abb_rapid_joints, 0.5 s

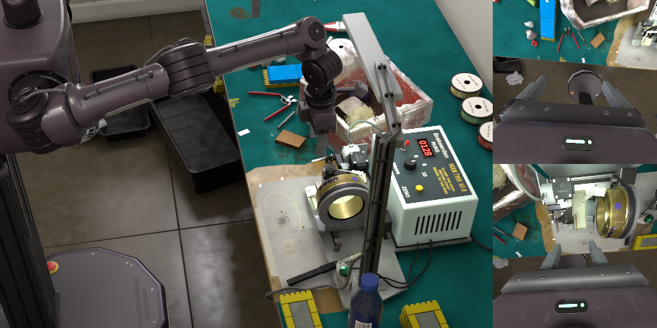R joints 110 5 -131 47 -74 41 -50, 647 -147 206, 0 1 -100, 1 -100 -1, 54. L joints 142 16 -139 75 -78 54 132, 557 200 374, 0 0 -100, 0 -100 0, 110. Torso joints 678. Camera 291 -1465 1454, 10 71 -70, 99 -16 -2
T_ROB_R: MoveAbsJ [110.2,5.2,-131.4,46.9,-73.8,41.3,-50.0], vmax, fine, tool0;
T_ROB_R: g_MoveTo 54.2;
T_ROB_L: MoveAbsJ [141.5,16.4,-139.1,74.8,-78.3,53.9,131.9], vmax, fine, tool0;
T_ROB_L: g_MoveTo 110.0;
Set_torso [677.5];

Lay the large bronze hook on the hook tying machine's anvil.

T_ROB_R: MoveAbsJ [110.6,5.3,-131.3,47.3,-74.3,41.5,-50.2], vmax, fine, tool0;
T_ROB_R: g_MoveTo 69.6;
